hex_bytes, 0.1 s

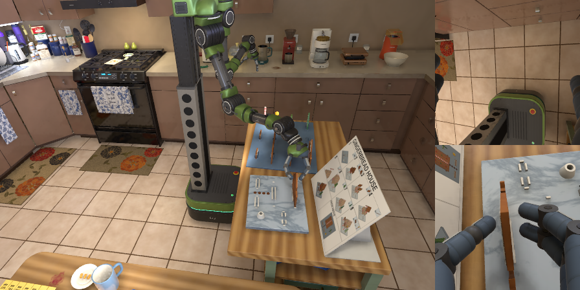R 291 815 895, -17 67 -72, -98 -4 19, 23, tips 0 -21 145, 12 19 146, -12 19 146. L 211 783 2209, -22 89 39, 90 35 -28, 126, tips 0 75 145, 12 -74 147, -12 -74 147. Base. Camera 942, -3 57 82, 100 6 0

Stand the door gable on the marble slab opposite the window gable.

7FE80479E800800800D0A800800800800800800800800800800800800800800800000800800800800800800800800800800800800
